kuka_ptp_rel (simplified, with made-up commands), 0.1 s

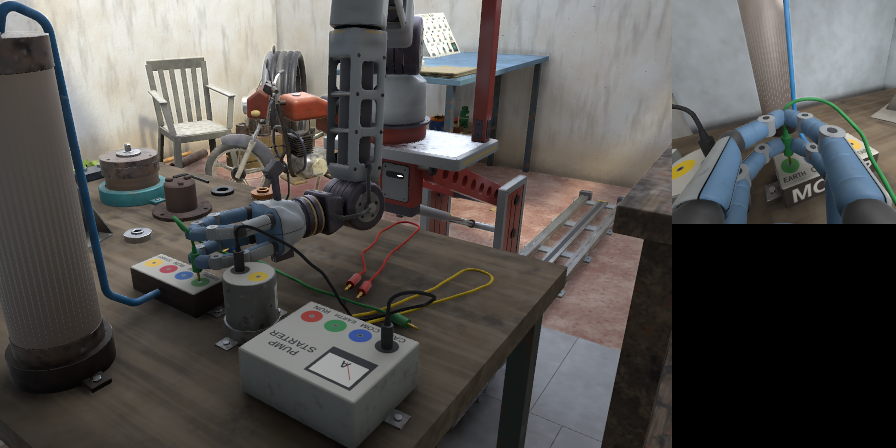R joints -25 61 108 -138 81 -91, 971 145 88, 96 -28 -1, -28 -96 -11, 0, tips 19 -4 146, 18 5 147, -18 14 145, -18 -7 145. Torso joints 421. Camera 1405 702 395, -73 -57 -38, -61 80 -1

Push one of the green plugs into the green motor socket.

PTP_REL {A1 -0.05, A2 0.35, A3 -0.11, A4 0.03, A5 0.18, A6 0.15}
